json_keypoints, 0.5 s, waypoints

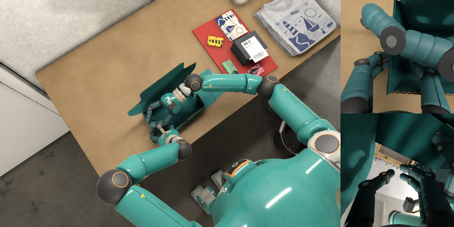R 514 125 124, -1 93 -37, -88 -18 -44, 10, tips 0 -14 145, 12 13 147, -12 13 147. L 477 114 40, 59 3 -80, 4 -100 0, 16, tips 0 15 143, 12 -18 145, -12 -19 145. Base. Camera 289 199 1112, 20 -15 -97, -61 -79 0
{"right": {"points": [515.0, 13.9, 167.8, 526.9, 128.2, 130.3, 500.6, 122.7, 117.1], "thumb": [0.0, -14.1, 145.5], "index": [11.5, 13.0, 146.7], "middle": [-11.5, 12.8, 146.8]}, "left": {"points": [406.0, 111.1, 137.0, 478.0, 96.0, 40.4, 476.6, 132.2, 40.5], "thumb": [0.0, 14.8, 143.2], "index": [11.5, -18.5, 145.2], "middle": [-11.5, -18.7, 145.1]}, "base": [0.0, 0.0, 0.000]}

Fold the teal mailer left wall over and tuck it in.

{"right": {"points": [515.2, 18.6, 156.9, 527.7, 132.9, 119.3, 501.1, 127.4, 106.0], "thumb": [0.0, -14.4, 145.4], "index": [11.5, 13.4, 146.8], "middle": [-11.5, 12.4, 146.5]}, "left": {"points": [406.8, 111.7, 133.9, 478.0, 104.4, 37.1, 477.2, 124.7, 37.1], "thumb": [0.0, -8.9, 130.2], "index": [11.5, -0.8, 139.4], "middle": [-11.5, 2.0, 137.3]}}
